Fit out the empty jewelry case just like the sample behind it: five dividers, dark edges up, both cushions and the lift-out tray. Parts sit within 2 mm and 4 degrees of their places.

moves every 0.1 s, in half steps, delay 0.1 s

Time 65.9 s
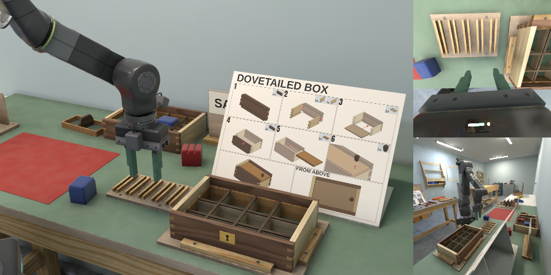C526 R456646506500600499592499462057e395524472

R389500546501494502505
R392500546500494502500
R397500544500496502503
R413506537502496500500
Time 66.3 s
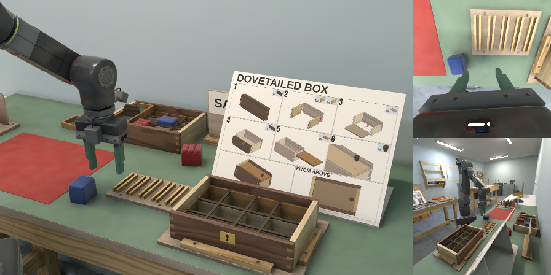C526 R432646516501600499594499465065e384522470

R434512528
R461522517501498502500
R482528508
R495524503
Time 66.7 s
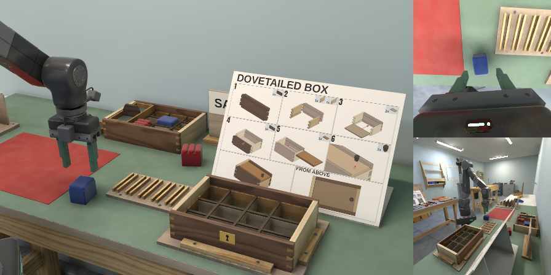C526 R420650521500600500594500467065e382522473

R498514500
hold
hold
hold
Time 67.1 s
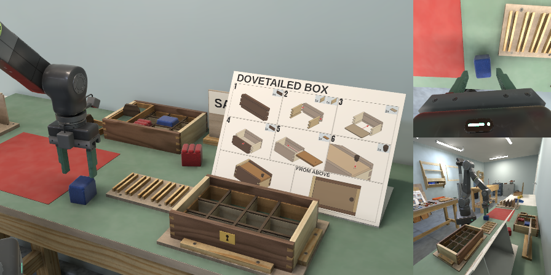C526 R419653521500600500594500467065e383523475

hold
hold
R502500499
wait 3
R500504498
R500512498
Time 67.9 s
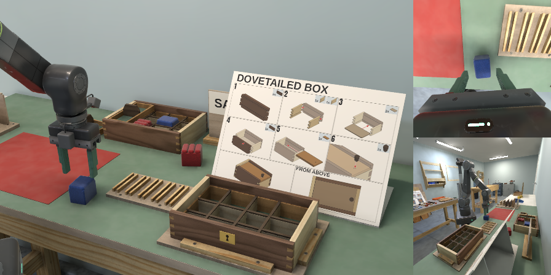C526 R420653521500600500594500467065e383523475

R500526498500498500500
R500536498
R502530499
R500516498
